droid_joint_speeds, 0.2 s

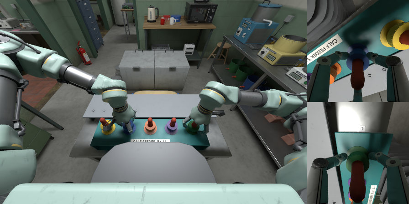R joints 76 51 -84 135 -137 113 74, 351 -212 125, 0 0 -100, -88 48 0, 60, tips 0 -37 146, 33 19 147, -33 19 147. L joints 108 31 -122 133 -114 75 166, 351 132 137, 0 0 -100, 3 100 0, 49, tips 0 32 146, 28 -16 146, -28 -16 146. Torso joints 369. Base. Head 0 50. Camera 103 -1 619, 64 0 -77, 0 -100 0

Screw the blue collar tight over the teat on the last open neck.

[0.28, 0.01, -0.36, 0.00, 0.18, -0.31, -1.74, 0.58, 0.000, 0.000, 0.000, 0.000, 0.000, 0.000, 0.000, 0.000, 0.000, -0.12, 0.02, 0.08, -0.02, -0.08, 0.10, -0.51, 0.76, 0.000, 0.000, 0.000, 0.000, 0.000, 0.000, 0.000, 0.000, 0.000, 0.004, 0.000, 0.000, 0.00, 0.00, 0.00]
